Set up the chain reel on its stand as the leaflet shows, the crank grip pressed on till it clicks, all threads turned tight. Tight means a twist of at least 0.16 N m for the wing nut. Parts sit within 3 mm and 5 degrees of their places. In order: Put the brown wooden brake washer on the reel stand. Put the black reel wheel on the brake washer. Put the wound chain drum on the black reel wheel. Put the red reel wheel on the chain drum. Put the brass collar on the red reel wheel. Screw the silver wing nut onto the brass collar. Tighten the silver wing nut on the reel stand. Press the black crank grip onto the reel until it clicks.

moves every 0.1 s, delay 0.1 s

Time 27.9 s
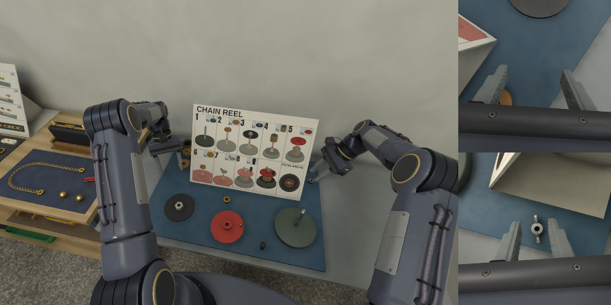C548 R580667370451587493486500599034e591580306 L445671378515587452405500469068e439577340

L502499502500488500500
L504499505500478500500
L506499508500469500500
L507499510500464500500
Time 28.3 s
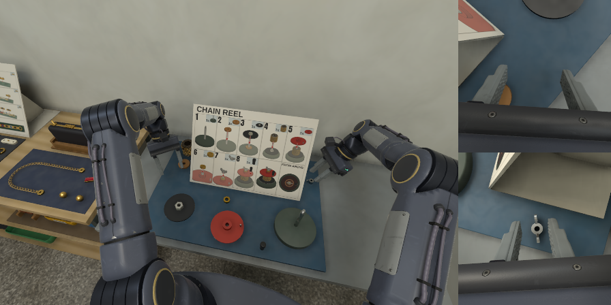C548 R580667370451587493486500599034e591580306 L446671379521586454409500458068e438577339

L508499510501462500500
L508499511501461500500
L507499510500462500500
L507499511500461500500
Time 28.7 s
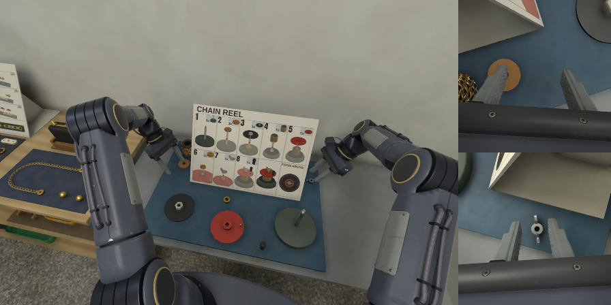C548 R580667370451587493486500599034e591581306 L449671384543587475450500413068e434573336

L508498510501462500500
L509499511501461500500
L508499511500462500500
L507499510500465500500
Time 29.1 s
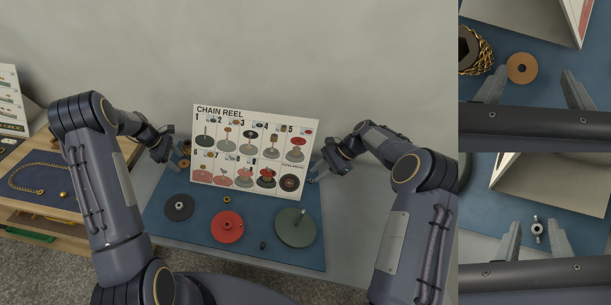C548 R580667370451587493486500599034e591581306 L452671388550587500499500400068e433566330

L506499509500469500500
L504500506501478500500
L503500503501486500500
L502499501500493500500
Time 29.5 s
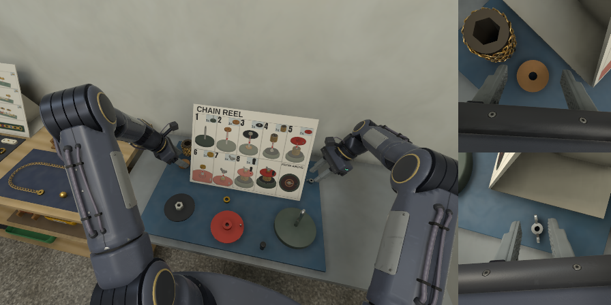C548 R580667370451587493486500599034e591581307 L455671393544587523547499412068e435561327

hold
hold
hold
L500507499
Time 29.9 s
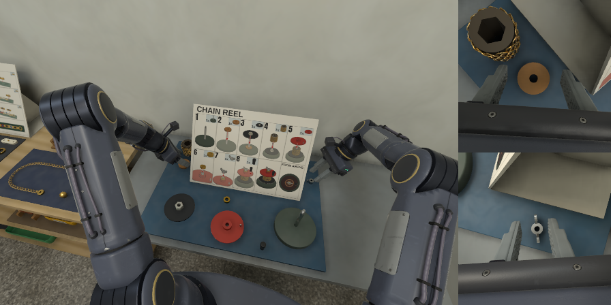C548 R580667370451587493486500599034e591581307 L455671394542587527555500416068e436560327

L500515498
L500516498
L499510498
L500505499
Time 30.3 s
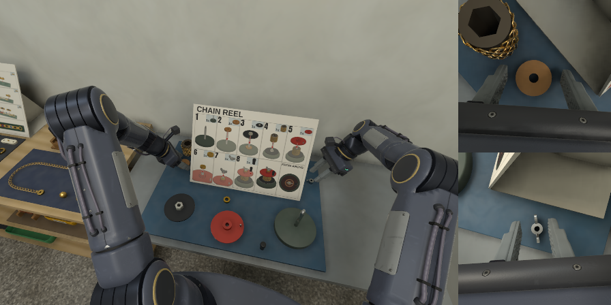C548 R580667370451587493486500599034e591581306 L455676394542587527555500416068e435563329

hold
hold
L500499499500500501460
L500499499500500501460
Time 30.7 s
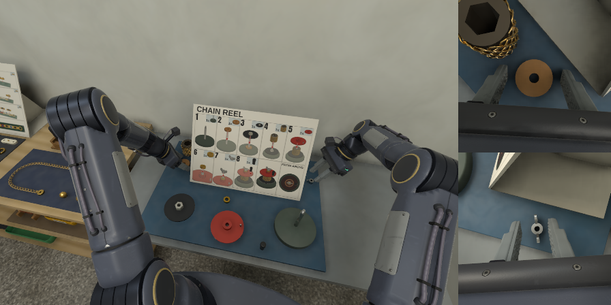C548 R580667370451587493486500599034e591581307 L455677394542587527555500416068e435564330

L500499499500500500460
hold
L500499499500500500460
L501499499500500500460
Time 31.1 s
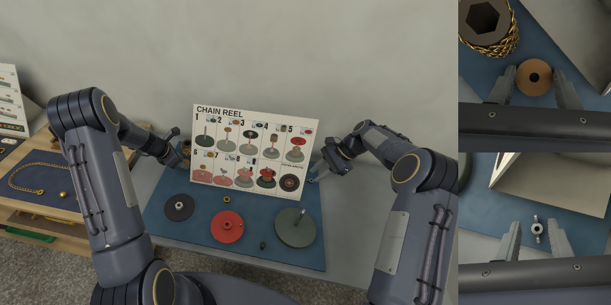C548 R580667370451587493486500599034e591581307 L455677394542587527555500416046e435564330

L501499499501500500490
L500499499501500500490
L500499499500500500490
L500499499
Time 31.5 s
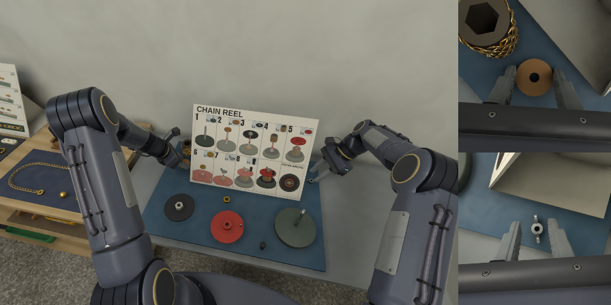C548 R580667370451587493486500599034e591581307 L455677394542587527555500416046e435564330

hold
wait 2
L498493492500503500500
L495485483500506500500
L493475470500511500500
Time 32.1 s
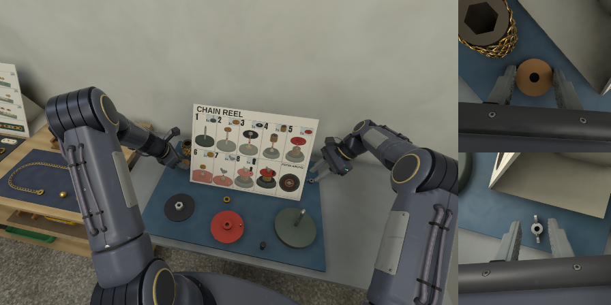C548 R580667370451587493486500599034e591581306 L455676392542587526553500415046e435563329

L495467459500515500500
L507466454500517500500
L522469454499518500500
R500500499 L537474458499517500500
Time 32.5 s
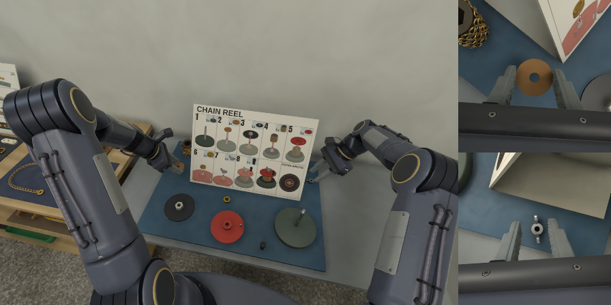C548 R581667370451587493486500599034e591581307 L454664377546587518536501407046e433552317

L546479463499516500500
L554482466500515500500
L556484470500513499500
L557485472500513499500
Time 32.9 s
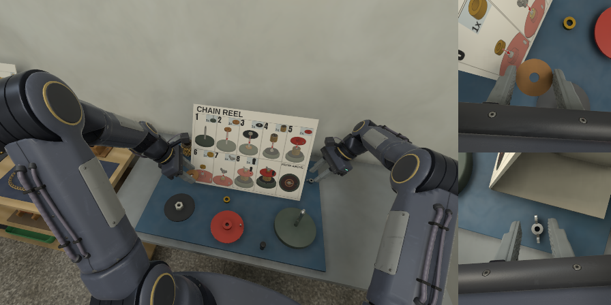C548 R580668370451587493486500599034e591581307 L473655361549587507513500401046e437544307

L556486474500513500500
L556486474500513500500
L557486474499513500500
L558486473499513500500
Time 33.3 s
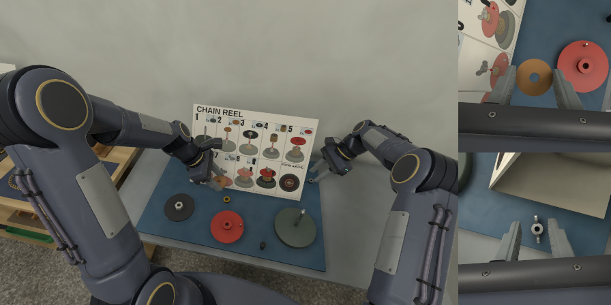C548 R580668370451587493486500599034e591581307 L497649350549587497493500400046e443541304

L558486474500514499500
L557487474500514499500
L556488475500513499500
L557492474500513499500e529505511
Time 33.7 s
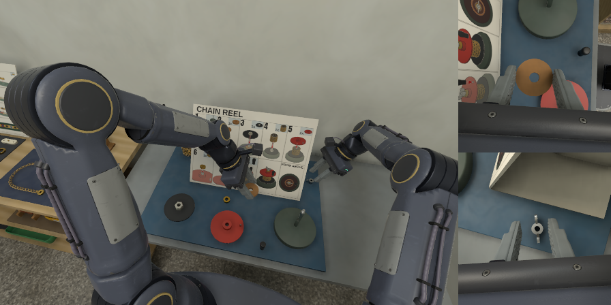C548 R580668370451587493486500599034e591581307 L522643339548587486473500404046e453540305

L557495474500513500500e533507513
L554499475500513500500e536509512
L547502478500511499500
L535503484500508499500
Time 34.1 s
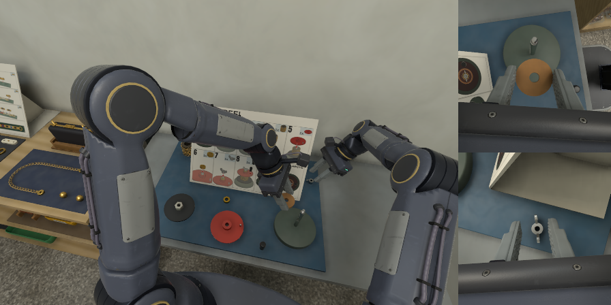C548 R580668370451587493486500599034e591581307 L544641330544587478457499410046e467543310

L520502490500505499500
L508501495
L502500498
hold
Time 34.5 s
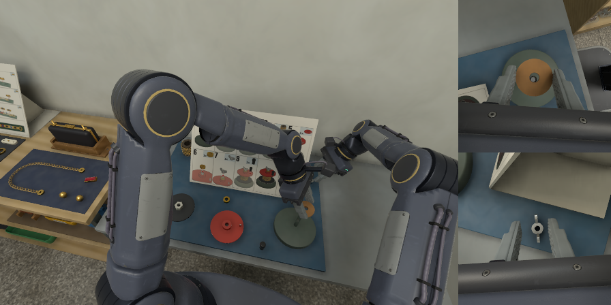C548 R580668370451587493486500599034e591581307 L557643324542587473447500415046e475545312

hold
hold
hold
L498500500
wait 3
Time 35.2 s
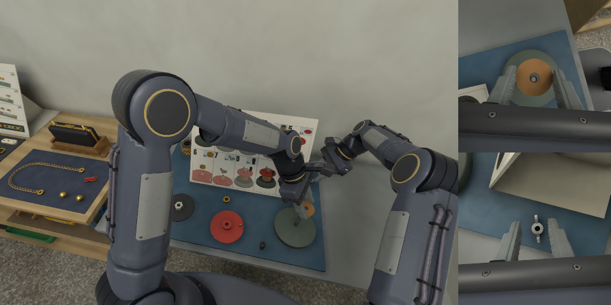C548 R580668370451587493486500599034e591581307 L557643324542587473447500415046e475545312

L498502500
L498506500
L498509500
L499512500
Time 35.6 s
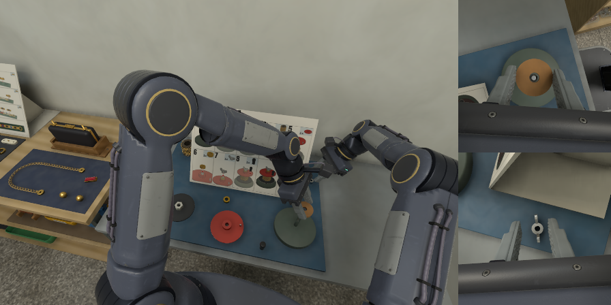C548 R580668370451587493486500599034e591581307 L557645324542587473447499415046e475546313

L499518499
L499525499
L499532499
L499536499
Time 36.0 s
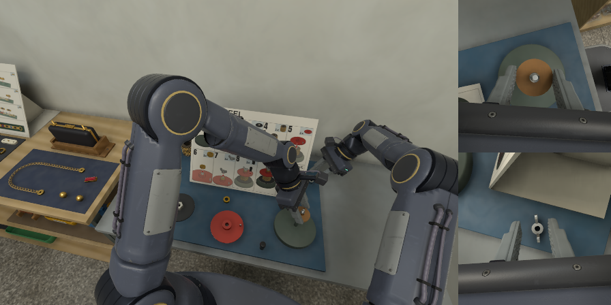C548 R580668370451587493486500599034e591581307 L556652324542587473447500415046e478549316

L499536499
L499533499
L499523499
L499512499
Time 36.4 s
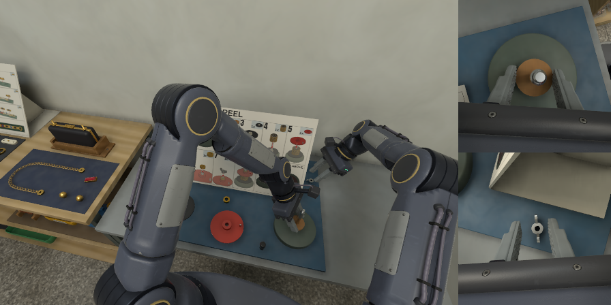C548 R580668370451587493486500599034e591580307 L556669324542587473447499415046e483557324

L499504499
hold
hold
L499500499500500501515
hold
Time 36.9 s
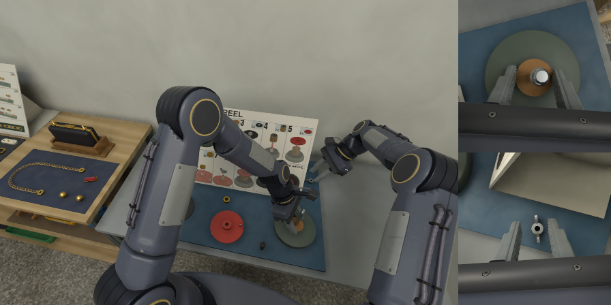C548 R580668370451587493486500599034e591580307 L556671324543586473447500415046e484559325

hold
hold
hold
hold
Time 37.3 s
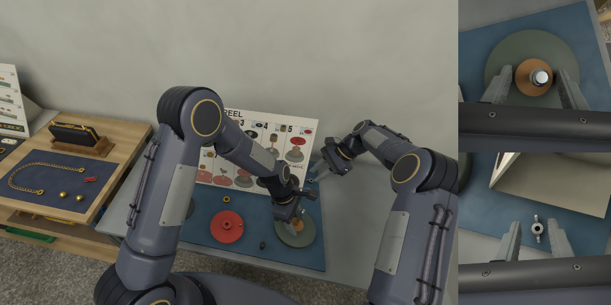C548 R580668370451587493486500599034e591581307 L556671324542587473447499415061e484559325

L496496501500501500500
L490490503500502499500
L476487506500505499500
L458486509500507500500
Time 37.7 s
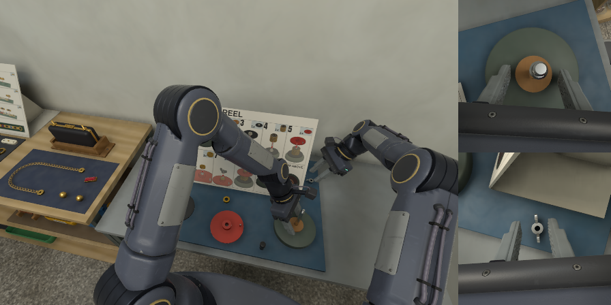C548 R580668370451587493486500599034e591581307 L555670325542587473447499415061e482558325

L444489511500508500500
L438494511500509500500
L436499511500510500485
L436502510500510500500
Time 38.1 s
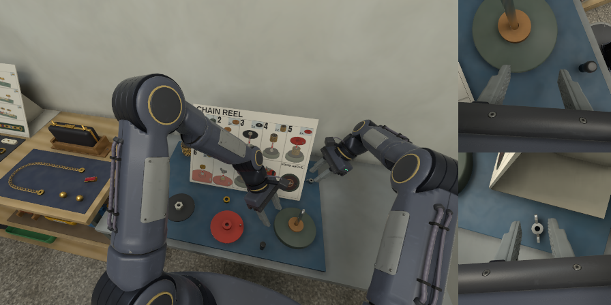C548 R580667370451587493486500599034e591581307 L533665329539587468437500422061e466554325

L438502510500510501500
L437502510500510501500e466501498
L436503511500509501500
L436503511500509500500
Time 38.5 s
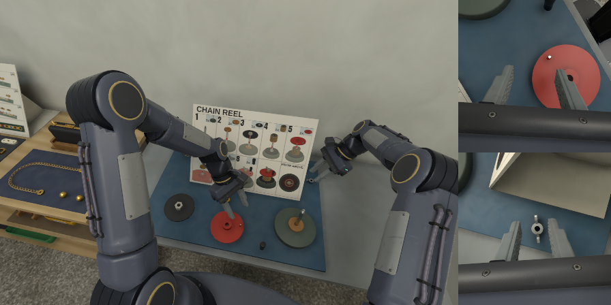C548 R580667370451587493486500599034e591581307 L509666334534587464427500431053e450553324

L436502511500510500500
L436502511500510501500
L439502510500509501500
L443502509500509501500
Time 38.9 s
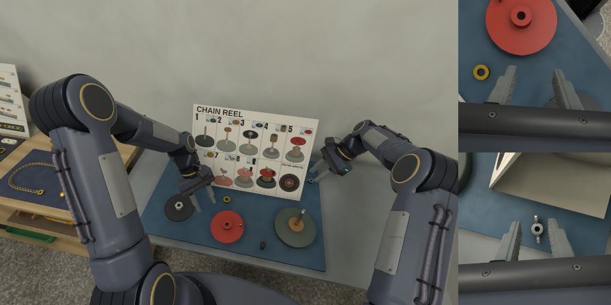C548 R580668370451587493486500599034e591581307 L482667338530587459419501442046e439554321

L453502508500507501500
L469502505500505500500
L484501502
L494500500
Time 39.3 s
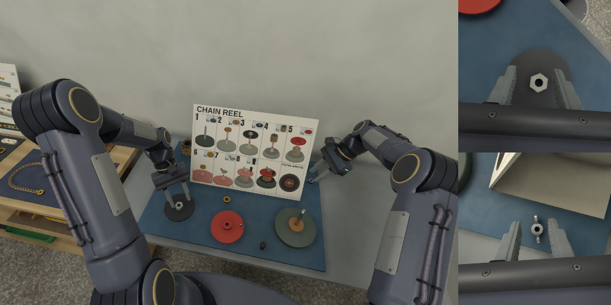C548 R580668370451587493486500599034e591581307 L459668343524587456412500452046e433556321

L499500500500500501500
hold
hold
L500499499
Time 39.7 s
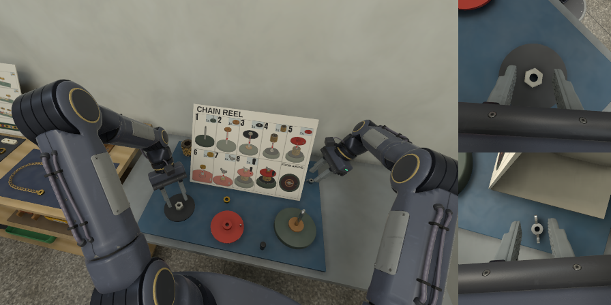C548 R580668370451587493486500599034e591581307 L457668343523587456412500453046e432556321

hold
L501499498
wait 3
L500504499500501500500
L500509499500502500500
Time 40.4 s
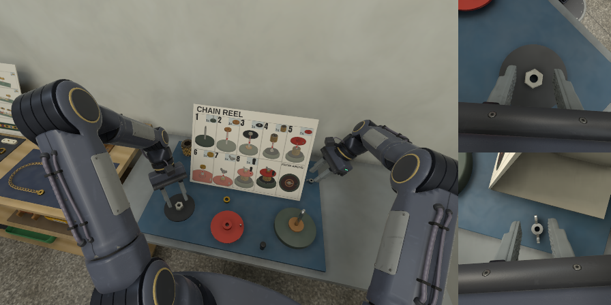C548 R580668370451587493486500599034e591581307 L458668343523587456412500453046e433556321

L500514499500503500500
L500516499500503500500
L499513499
L500507499
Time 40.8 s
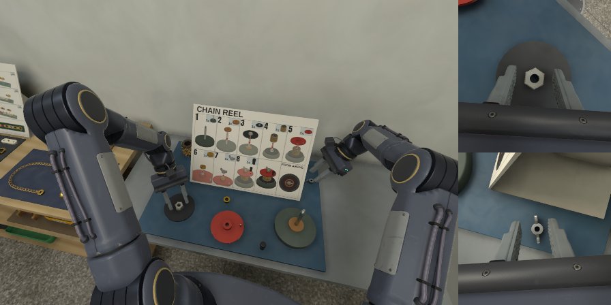C548 R580668370451587493486500599034e591581307 L458673343522586455410500456046e433559325

L500503499
hold
hold
L500499499500500500460
L500499499500500500460
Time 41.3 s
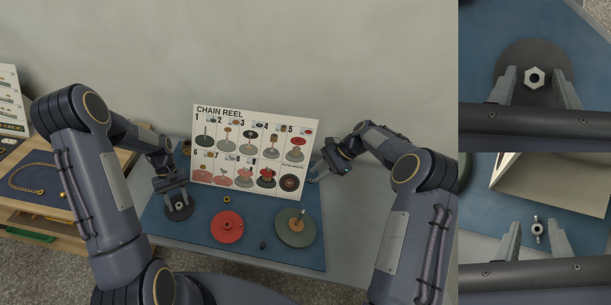C548 R580668370451587493486500599034e591581307 L457676343522586455410500456046e433561326

L500499499500500500460
hold
L501499499501500500460
L501499499501500500472
L500500499500500500500
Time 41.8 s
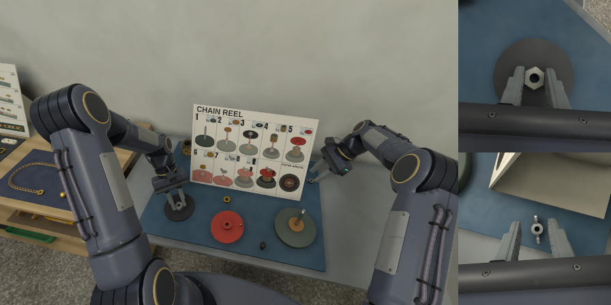C548 R580668370451587493486500599034e591581307 L457676343522587455410500456025e433560326

L500500499
hold
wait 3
L506494498500499500500
L515486496500498500500
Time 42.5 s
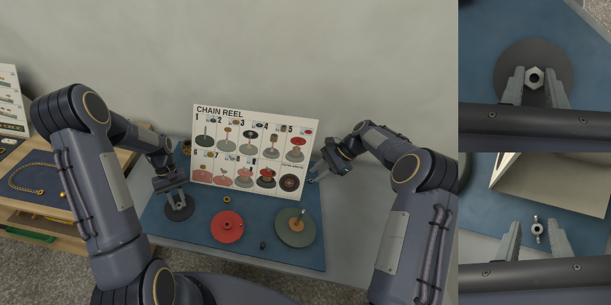C548 R580668370451587493486500599034e591581307 L457676343522586455410500456025e433561326

L529476493501497500500
L540470492501495500500
L548469490500494500500
L551472489499494500500
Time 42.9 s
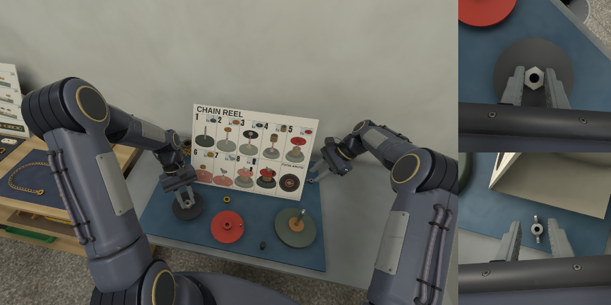C548 R580668370451587493486500599034e591581307 L469667341524587457412500452025e437554321

L554474489499494499500
L555476489500494499500
L556477488500494500500
L555477488500494500500e516494496
